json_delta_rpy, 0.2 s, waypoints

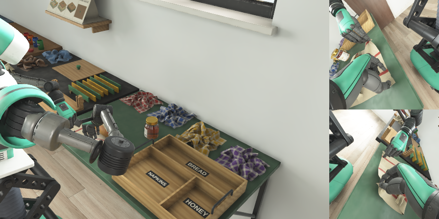R 348 -66 61, 0 0 -100, 7 100 0, 0, tips 18 46 124, 22 58 125, 5 48 126, -13 47 122, -28 49 109. L 333 126 18, 0 0 -100, -4 100 0, 20, tips 15 -23 124, 15 -71 125, 6 -44 74, -10 -40 66, -21 -39 59. Base. Camera -212 -1034 888, 62 58 -52, 70 -71 5

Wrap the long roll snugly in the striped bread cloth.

{"right": {"position": {"x": -0.1, "y": 0.1, "z": -0.2}, "thumb": {"thumb_x": 0.8, "thumb_y": 25.1, "thumb_z": -12.7}, "index": {"index_x": -1.7, "index_y": -14.2, "index_z": -5.8}, "middle": {"middle_x": -0.2, "middle_y": -9.6, "middle_z": -5.0}, "ring": {"ring_x": 0.0, "ring_y": 0.8, "ring_z": 0.0}, "little": {"little_x": 0.2, "little_y": 0.4, "little_z": 0.0}}, "left": {"position": {"x": 0.1, "y": 0.0, "z": -2.3}, "thumb": {"thumb_x": 0.2, "thumb_y": 0.3, "thumb_z": -0.1}, "index": {"index_x": 0.0, "index_y": -0.2, "index_z": -0.1}, "middle": {"middle_x": 0.7, "middle_y": -0.1, "middle_z": -0.3}, "ring": {"ring_x": 0.0, "ring_y": -0.1, "ring_z": 0.2}, "little": {"little_x": 0.7, "little_y": -0.1, "little_z": 0.3}}}
